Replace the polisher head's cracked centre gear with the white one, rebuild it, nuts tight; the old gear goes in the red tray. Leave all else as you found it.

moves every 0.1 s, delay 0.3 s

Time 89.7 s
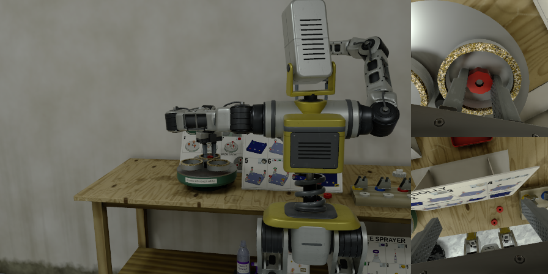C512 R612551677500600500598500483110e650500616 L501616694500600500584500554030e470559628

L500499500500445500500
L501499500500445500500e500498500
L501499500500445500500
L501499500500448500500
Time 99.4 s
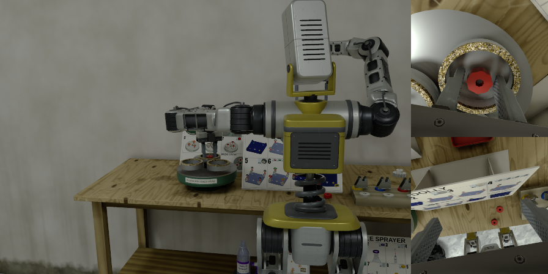C512 R612551677500600500598500483110e650500616 L501616694500600500598500518040e470559628

L500500500500555500500
L500499501500554500500
L500500500499554500500
L500500500500555500500
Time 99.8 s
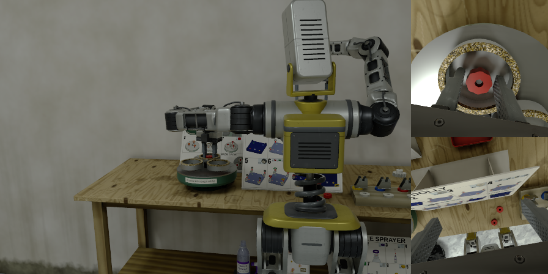C512 R612551677500600500598500483110e650500616 L501616694500600500579500439040e470558628

L500500500500555500500
L500500500500555501500
L500500500500555500500e500498500
L500500500500555500500
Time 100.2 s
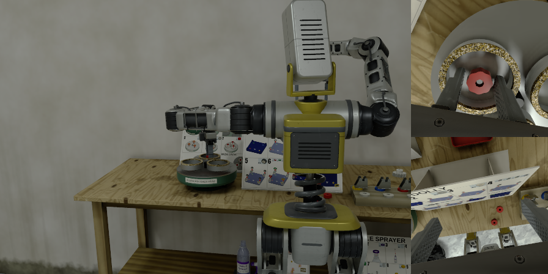C512 R612551677500600500598500483110e650500616 L501616694500600500508500400040e470558629

L500500500500555500500
L500500500500555500500
L500500500500552500500e499497499
L500500500500536500500
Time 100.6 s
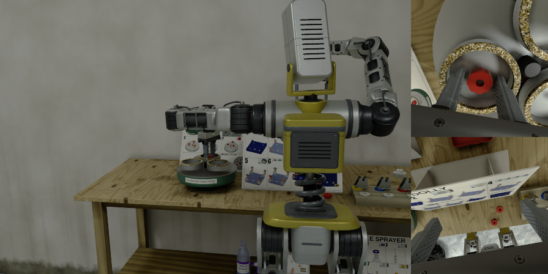C512 R612551677500600500598500483110e650499616 L501616694500600500432500427040e470558629

L500500500500519500500
L500500500
L500500500500502500500
hold
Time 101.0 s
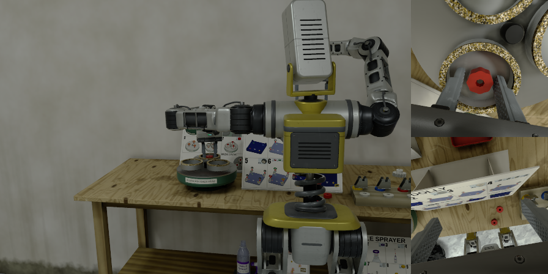C512 R612551677500600500598500483110e650500616 L501616694500600500401500489040e470557629

L500500500500500500460
hold
hold
hold
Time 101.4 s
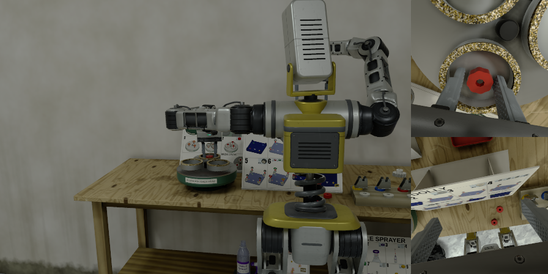C512 R612551677500600500598500483110e650500616 L501616694500600500400500497040e470557629

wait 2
L501500500500477500500
L501500500500455500500
L501500500500448500500
L501500500501447500500
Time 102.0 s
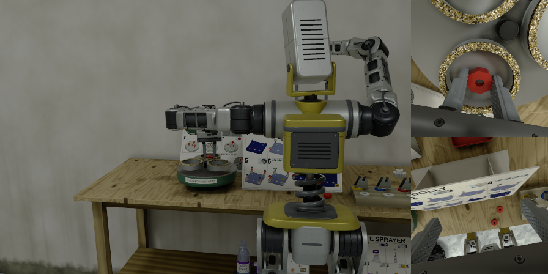C512 R612551677500600500598500483110e650500616 L501616694500600500400500496031e470557629

L501499500501447500500e499498499
L501499500500447500500
L501499500500447499500
L501499500501447500500
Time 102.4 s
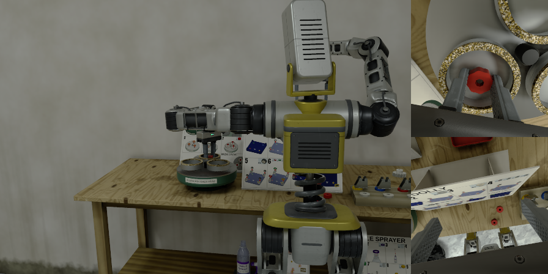C512 R612551677500600500598500483110e650500616 L501616694500600500428500430031e470558629

L501499500501447500500
L501499500501447500500e500497501
L501499500501447500500
L501499501501447500500
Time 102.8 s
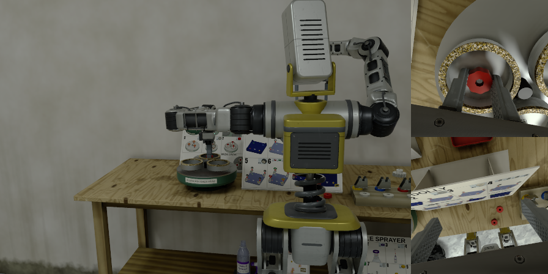C512 R612551677500600500598500483110e650500616 L501616694500600500500500400031e470558629

L501499501501447500500
L501499501501447500500
L501498501501447500500
L501498501501448500500
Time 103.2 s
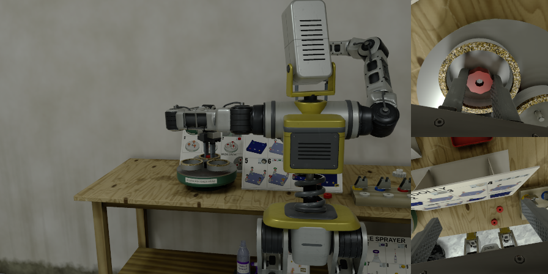C512 R612551677500600500598500483110e650500616 L501616693500600500572500431031e470558629

L501498501501447500500e500496501
L500498501501447501500
L500498501500447501500
L500498501500447500500
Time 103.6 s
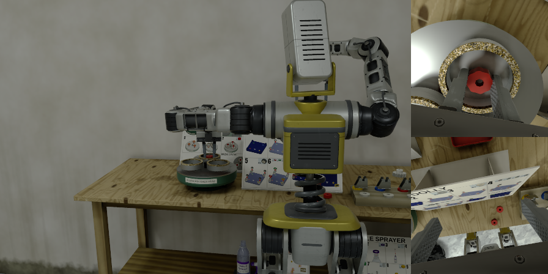C512 R612551677500600500598500483110e650500616 L501616693500600500600500503031e470559628

L500498501500447501500
L500498501500447501500
L500498500500447500500
L500498500500447500500e500496501
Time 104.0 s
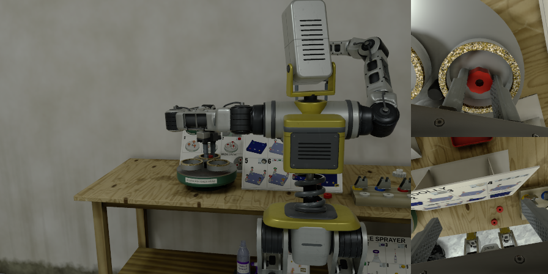C512 R612551677500600500598500483110e650500616 L501616694500600500567500574031e470558628

L500497500500447500500
L500497500500450500500
L500497500500465500500
L500500500500481501500
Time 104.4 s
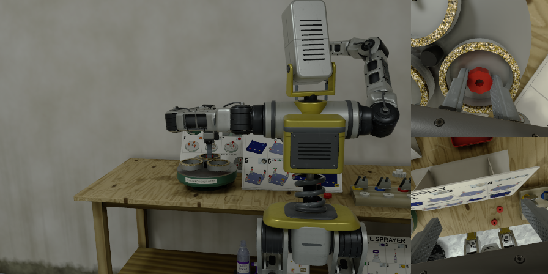C512 R612551677500600500598500483110e650500616 L501616694500600500493500600031e470558628

hold
L500501500500498500500
hold
hold
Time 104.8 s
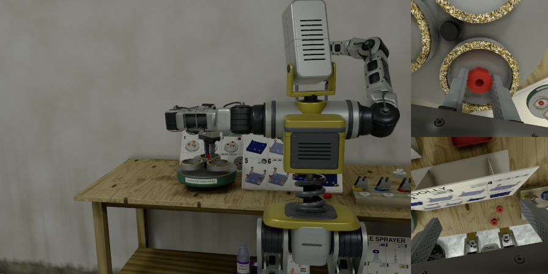C512 R612551677500600500598500483110e650500616 L501615694500600500443500582031e470558628

L500494500500503500500
L501487499500506500500
L503481497500509500500
L507479493500512500500
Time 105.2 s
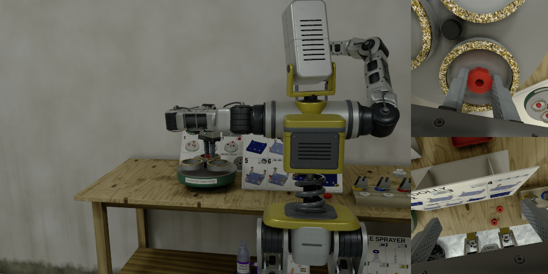C512 R612551677500600500598500483110e650500616 L501615694500600500441500581031e470559628

L517479485500514500500
L527481477499516500500
L534487471499517500500
L538493468500517500500
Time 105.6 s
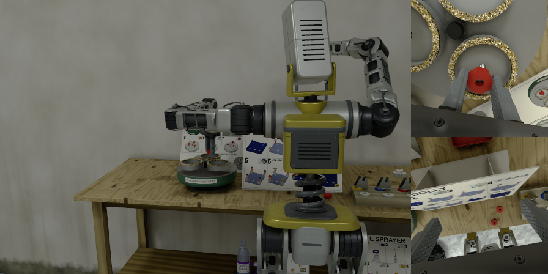C512 R612551677500600500598500483110e650500616 L502609693500600500450500587031e469557628

L538503467500517500500
L538512467499517500500
L538518467499517499500e505504506
L538520467499517499500e506504508
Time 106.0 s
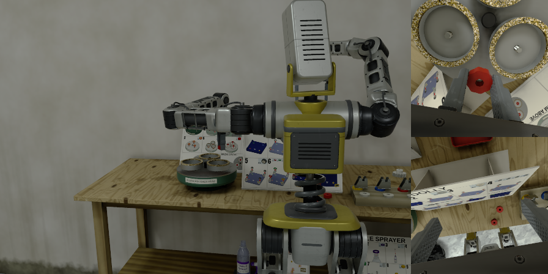C512 R612551677500600500598500483110e650500616 L517602680499600501476499597031e468556627

L538520467499517500500
L538521468500517500500
L538521468500517499500
L538520467499517499500
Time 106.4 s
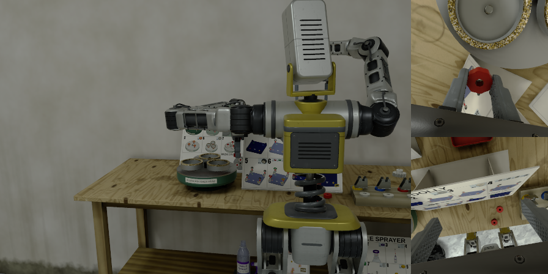C512 R612551677500600500598500483110e650500616 L533608665500600500502500600031e470557629

L538520468500517500500
L537520468500517500500
L537520467500517500500e534517521
L537520467500517500500e540517520
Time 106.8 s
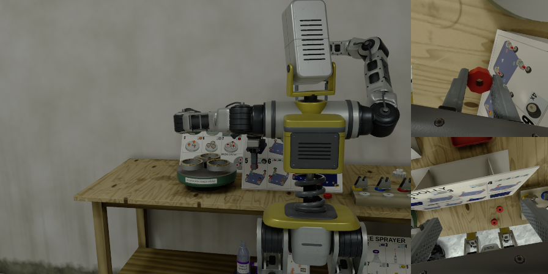C512 R612551677500600500598500483110e650500616 L550617651500600500528500596031e479563637

L538520468500517499500e543519517
L538521469500517499500e546521513
L536521469499516500500e546520510
L532521471500515500500
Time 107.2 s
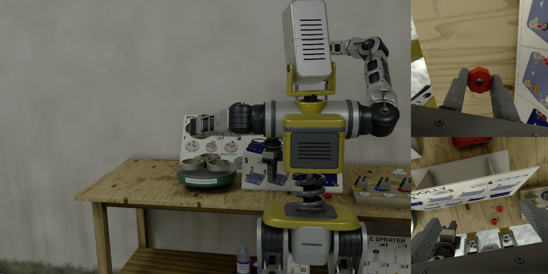C512 R612551677500600500598500483110e650500616 L566626636499600500552500586031e495571647

L524520478500511499500
L516518487500507499500
L508514494
L502509498500501500500
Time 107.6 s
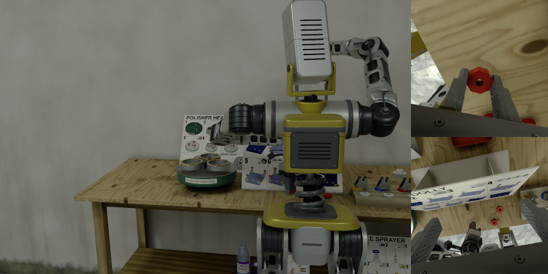C512 R612551677500600500598500483110e650500616 L581636623499600500571500570031e515580651

hold
hold
L500501501500500500510
hold
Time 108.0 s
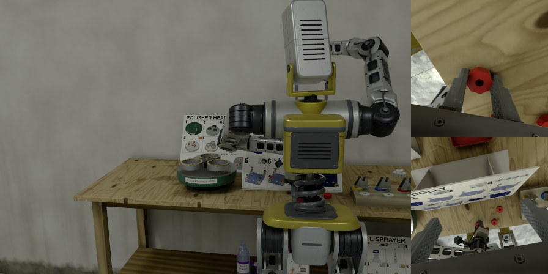C512 R612551677500600500598500483110e650500616 L586642619500600500576500565031e521584650

hold
hold
L499493500500504500500
L497486501500508500500
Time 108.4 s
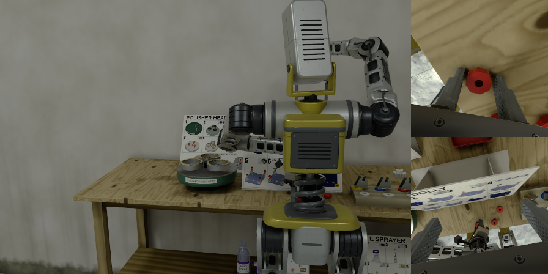C512 R612551677500600500598500483110e650500616 L586642619500600500576500565041e520584650

L491479505500512500500
L482476509500515500540
L471476514500516500540
L462477518500517500540e454469497
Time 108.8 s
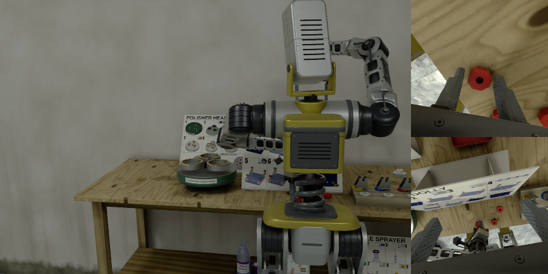C512 R612551677500600500598500483110e650500616 L585638620500600500581500559041e520582650

L458478520500517500529
L457479521500516501500
L457479521500516501500
L457478522499516501500
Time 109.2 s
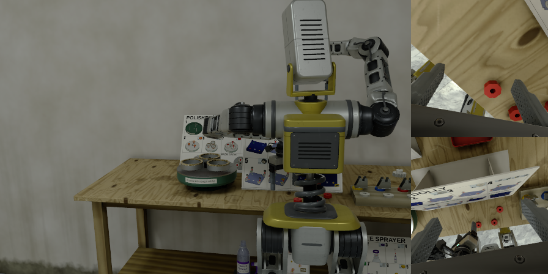C512 R612551677500600500598500483110e650500616 L571628626501600501593499537107e506571651

L457478522500516501500
L457479521500516500500
L457479521500517500500
L457480522500517501500
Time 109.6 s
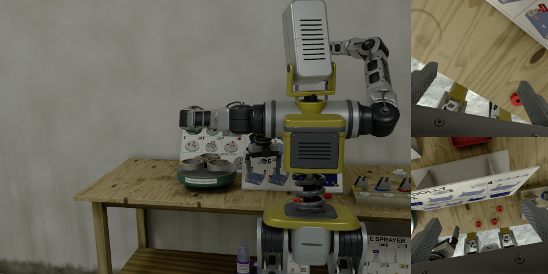C512 R612551677500600500598500483110e650500616 L552618636500600500599500513110e482560641

L456483522500516501500
L455488522500516501500
L454493522500517501500
L453496523500517501500
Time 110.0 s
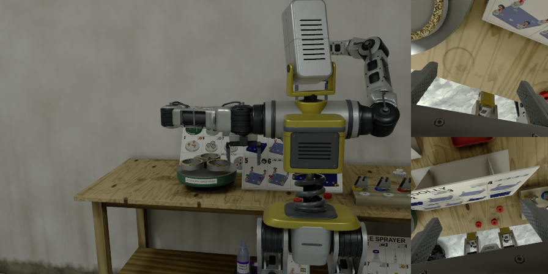C512 R612551677500600500598500483110e650500616 L533609646501600500599499488110e466554624

L453497523500516501500
L453497524500516500500
L453498524500517500500
L453499523501517501500
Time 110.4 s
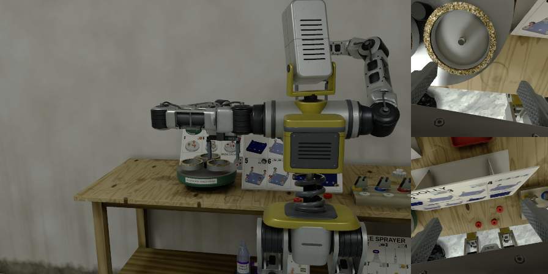C512 R612551677500600500598500483110e650500616 L513606656500600500593500464110e459552609

L456500522501516501500
L460502520500515501500
L471506515500513501500
L483509509501509501500
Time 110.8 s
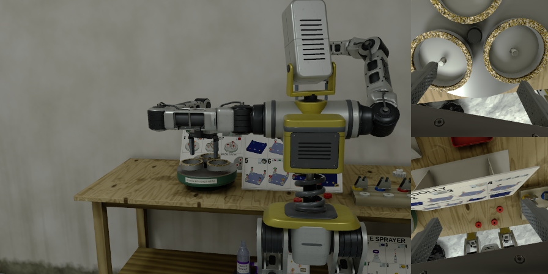C512 R612551677500600500598500483110e650500616 L495605665501600500584499445110e457552603

L493507504501505501500
hold
hold
L500500500500500500500
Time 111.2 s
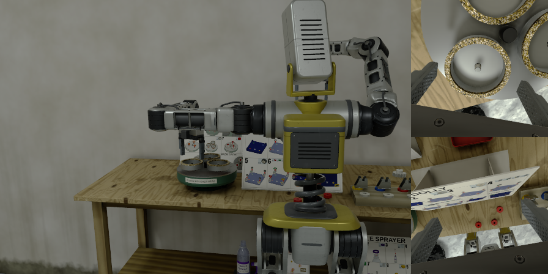C512 R612551677500600500598500483110e650500616 L481608672500600500571500430110e457552604

L500500500
hold
L500503500
L500507500
L500511500
L500514500
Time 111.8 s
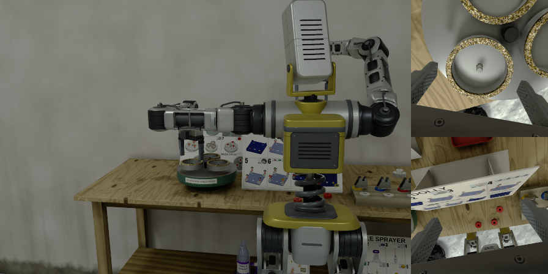C512 R612551677500600500598500483110e650500616 L481608672500600500571500429110e457552604

L500516500
L500515500
L500512500
L500509500
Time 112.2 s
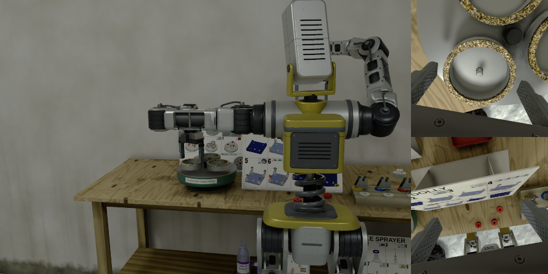C512 R612551677500600500598500483110e650500616 L481612672500600500571500429110e457553604

hold
hold
hold
L500500500500500500460
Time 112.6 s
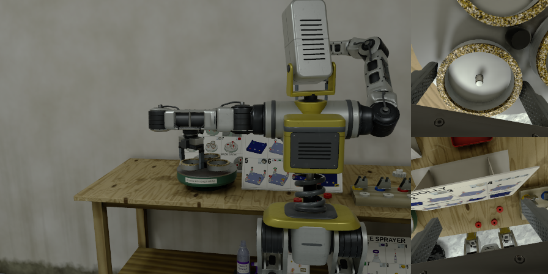C512 R612551677500600500598500483110e650500616 L481618672500600500571500429110e457553604

L500500500500500500460
L500500500500500500460
L500500500500500500490
L500500500500500500490
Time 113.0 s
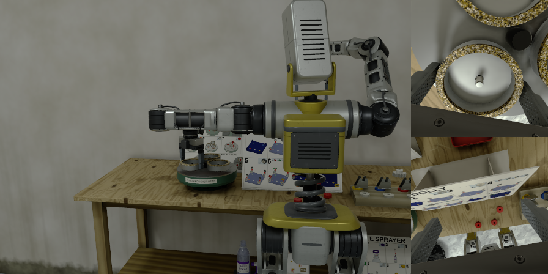C512 R612551677500600500598500483110e650500616 L481618672500600500571500429099e457554604

L500500500500500500490
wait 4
L500495500
L500489500
L501481501
L499477500
L493478499500498500500
L484482498500496499500
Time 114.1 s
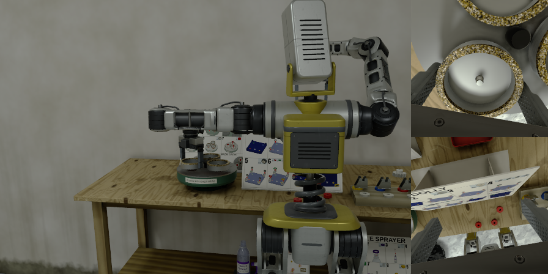C512 R612551677500600500598500483110e650500616 L481616672500600500571500429100e457553604

L472491496500493500500
L462500495500490500500
L456507495500488500500
L455512494500487500500
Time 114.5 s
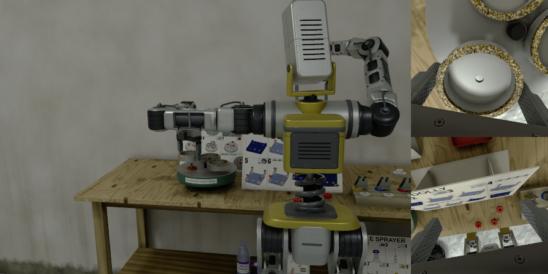C512 R612551677500600500598500483110e650500616 L478608671500600500573500431100e457552602

L456518494500487501500
L457522494500488501500
L458525495500488500500
L460527495500487500500
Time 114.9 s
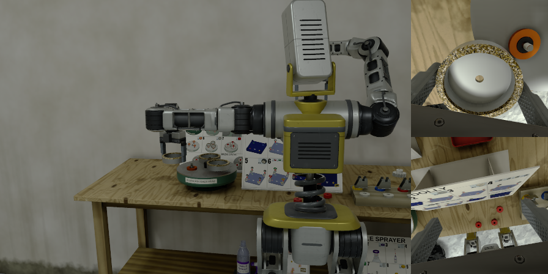C512 R612551677500600500598500483110e650500616 L459611669501600500584499445100e455552597

L461529495500487501500
L462529495500488501500
L465528495500489501500
Re500500500 L469528496501490501500e506508521
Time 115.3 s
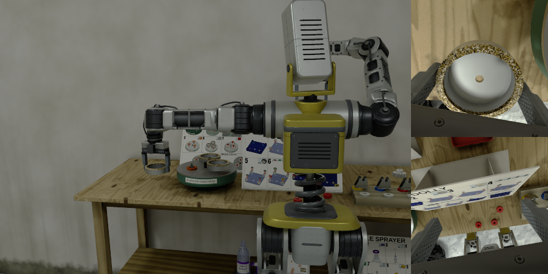C512 R612551677500600500598500483110e650500616 L441622667501600500593499462100e456553598

L477524498501493501500
L486517500500496501500
L495513498499498500500
L499507500
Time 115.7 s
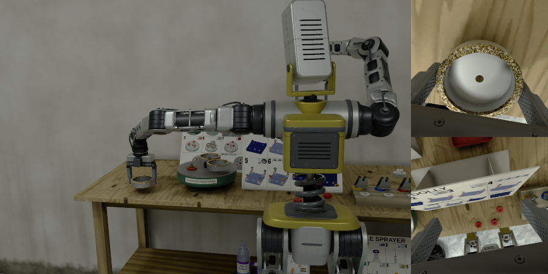C512 R612551677500600500598500483110e650500616 L427634665501600500597499477100e458556606

hold
hold
hold
L501500500500500500510
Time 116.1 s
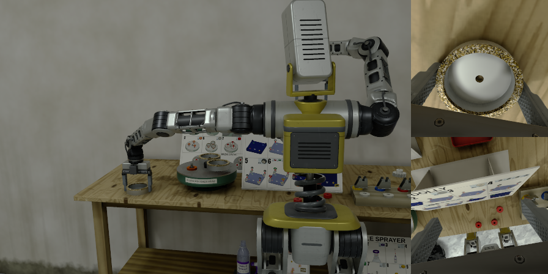C512 R612551677500600500598500483110e650500616 L421642665500600500598500483100e460559611

hold
hold
hold
hold
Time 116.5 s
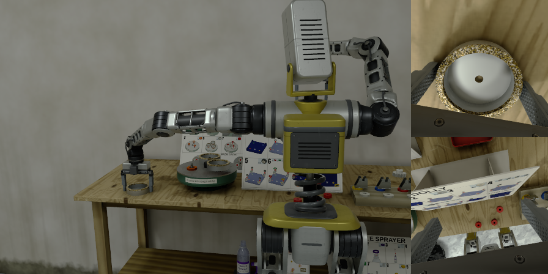C512 R612551677500600500598500483110e650500616 L422642665500600500598500483110e460559611

hold
L500493500
L500485500
L503477501
L509471503500501500500
L519469507500502500500
L528471510500503500500
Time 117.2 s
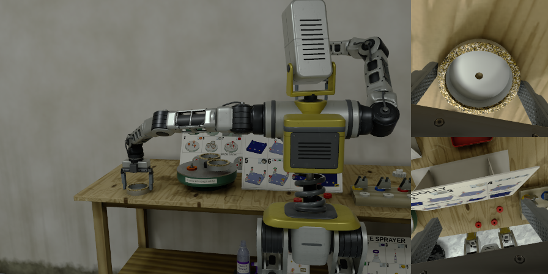C512 R612551677500600500598500483110e650500616 L422639665500600500598500483110e459558609

L535473513500503499500
L539474515500503499500
L541475516500504500500
L542476516500504500500
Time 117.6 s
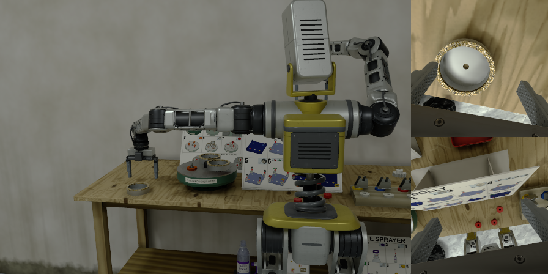C512 R612551677500600500598500483110e650500616 L429626668500600500598501480110e457554603

L543479516499504499500
L544482516499504499500
L545485517500504500500
L546488517500504500500
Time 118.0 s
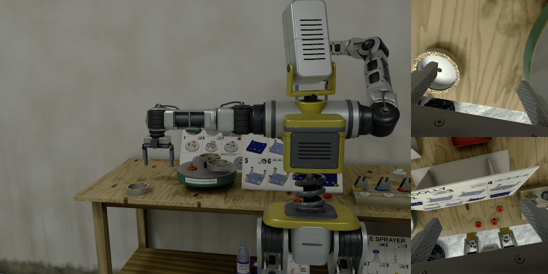C512 R612551677500600500598500483110e650500616 L447615674500600501597501475110e457553603

L547491517500504500500
Re500500500 L547494518500504499500e510496524
L547495518500503499500
L547495517500503500500
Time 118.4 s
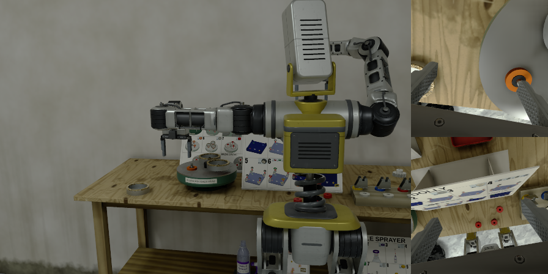C512 R612551677500600500598500483110e650500616 L467608681500600500595500469110e459553610

L544498516500504500500
L539501515500504499500
L528505510500503499500
L516508506500502500500
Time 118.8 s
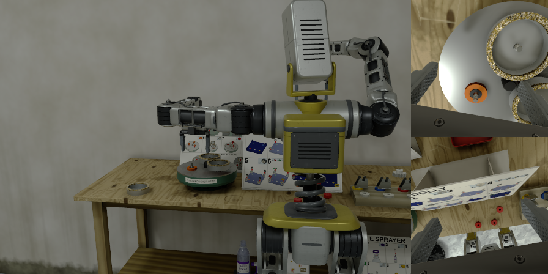C512 R612551677500600500598500483110e650500616 L488606689500600500593500464110e464551621

L507506503
hold
hold
hold
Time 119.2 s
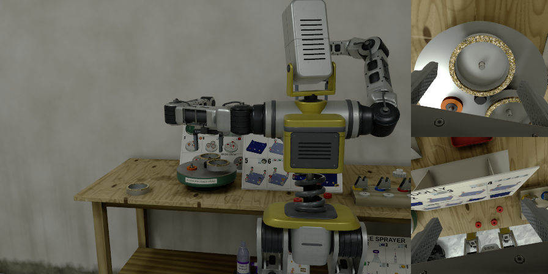C512 R612551677500600500598500483110e650500616 L500607693500600500592500460110e469552628

L500503500
L500507500
L500512499
L500515499
L499516500
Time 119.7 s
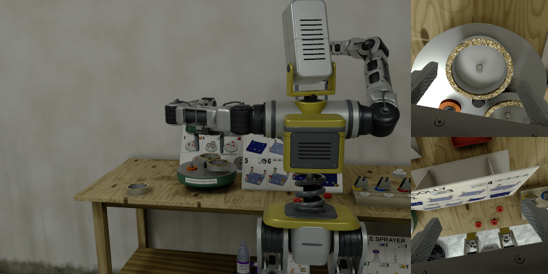C512 R612551677500600500598500483110e650500616 L501608694500600500591500459110e470552629

L499515500
L500512500
L500508500
L500504500
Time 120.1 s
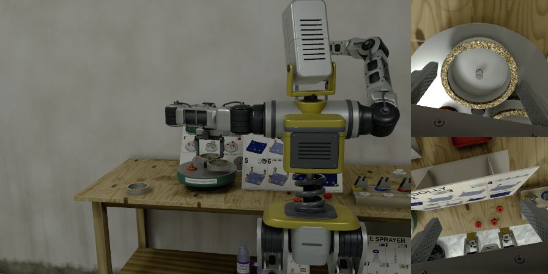C512 R612551677500600500598500483110e650500616 L501614694500600500591500459110e470554629

hold
hold
L500500500500500500460
L500500500500500500460
